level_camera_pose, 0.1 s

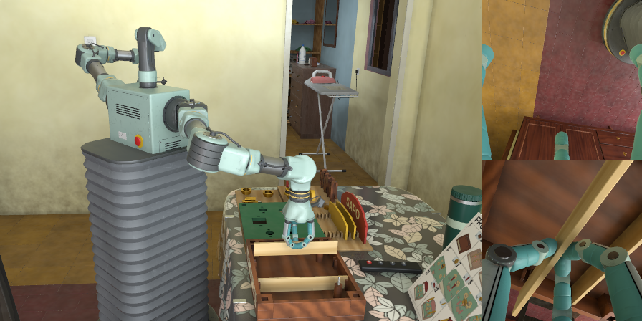R 175 629 1146, 1 100 1, 9 1 -100, 2, tips 0 -13 145, 5 4 142, -6 4 142. L -465 400 2140, 0 100 0, 73 0 -68, 142, tips 0 82 147, 71 -41 147, -71 -41 147. Base. Camera 737, 0 30 95, 100 -1 0
R544657537501600501509501400002t500500500i500500500m500500500 L384600785500600500573500432142t500500500i500500500m500500500 B500500500

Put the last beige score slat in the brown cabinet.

R544659536500600502510502400000t500515492i486490489m514490489
